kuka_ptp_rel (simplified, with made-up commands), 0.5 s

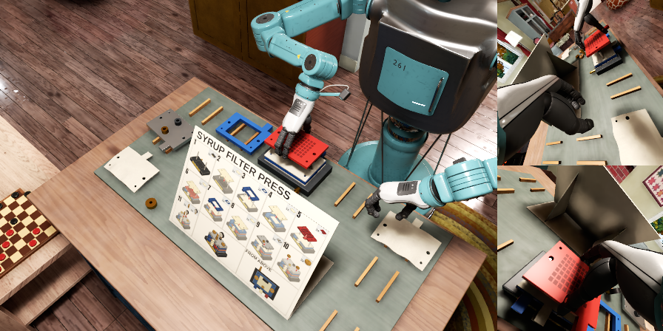R joints 87 34 -70 111 47 -93 68, 562 -124 130, -2 0 -100, 100 -1 -2, 93, tips 15 -11 124, 21 97 125, 4 98 126. L joints 107 41 -89 74 115 -65 -40, 619 189 165, 0 0 -100, -36 93 0, 34, tips 15 -22 124, 21 -71 125, 4 -72 125. Torso joints 203. Base. Camera 1196 301 1012, -44 -42 -79, -66 75 -3

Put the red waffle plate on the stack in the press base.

R: PTP_REL {A1 -2.07, A2 0.69, A3 -2.73, A4 0.02, A5 -2.67, A6 3.08, A7 1.31}
R: GRIP(78.3)
L: PTP_REL {A1 0.01, A2 -0.03, A3 0.00, A4 -0.05, A5 0.01, A6 -0.02, A7 -0.01}
L: GRIP(34.6)
